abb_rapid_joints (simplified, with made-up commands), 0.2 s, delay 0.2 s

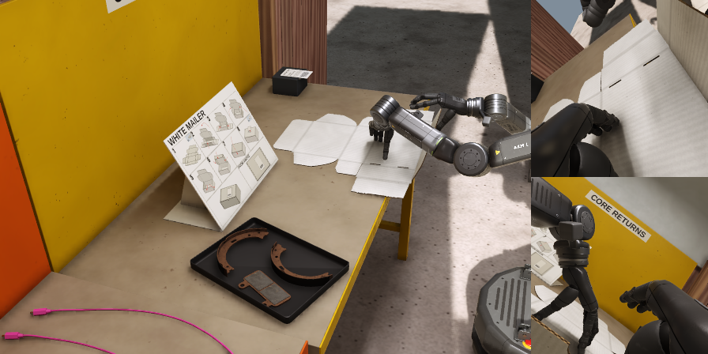R joints 25 13 -41 125 -30 -59 41, 519 -34 907, 75 12 -65, 64 11 76, 96, tips 15 -13 123, 21 106 124, 4 106 125, -13 107 122, -28 104 102. L joints 67 6 -31 54 61 -81 -51, 631 32 816, 2 -4 -100, -27 96 -4, 96, tips 14 13 121, 21 -106 124, 4 -106 126, -13 -107 122, -28 -104 102. Torso joints 213. Base. Camera 263 1812 1810, 35 -78 -52, -92 -39 -5
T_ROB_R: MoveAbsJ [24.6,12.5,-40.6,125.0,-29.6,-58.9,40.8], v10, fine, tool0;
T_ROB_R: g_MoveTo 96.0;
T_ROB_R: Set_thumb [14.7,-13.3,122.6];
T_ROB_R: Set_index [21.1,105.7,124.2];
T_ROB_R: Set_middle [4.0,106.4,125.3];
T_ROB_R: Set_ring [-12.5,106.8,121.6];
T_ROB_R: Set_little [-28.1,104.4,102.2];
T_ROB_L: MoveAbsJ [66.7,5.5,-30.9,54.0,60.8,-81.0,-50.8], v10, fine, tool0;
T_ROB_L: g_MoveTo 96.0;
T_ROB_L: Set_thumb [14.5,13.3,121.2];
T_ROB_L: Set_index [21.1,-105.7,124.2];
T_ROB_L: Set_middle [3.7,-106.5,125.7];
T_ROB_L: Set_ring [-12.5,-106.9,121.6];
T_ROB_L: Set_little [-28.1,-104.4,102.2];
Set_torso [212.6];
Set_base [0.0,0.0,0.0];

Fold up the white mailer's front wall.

T_ROB_R: MoveAbsJ [32.1,12.8,-42.8,115.3,-33.4,-58.0,49.4], v200, fine, tool0;
T_ROB_R: g_MoveTo 92.4;
T_ROB_R: Set_thumb [16.2,-4.7,125.8];
T_ROB_R: Set_index [21.1,105.6,124.3];
T_ROB_R: Set_middle [3.9,106.3,125.3];
T_ROB_R: Set_ring [-12.6,106.7,121.6];
T_ROB_R: Set_little [-28.2,104.3,102.2];
T_ROB_L: MoveAbsJ [66.1,5.4,-31.2,53.2,60.5,-81.0,-51.1], v50, fine, tool0;
T_ROB_L: Set_thumb [17.2,15.8,120.5];
T_ROB_L: Set_middle [5.2,-106.7,126.8];
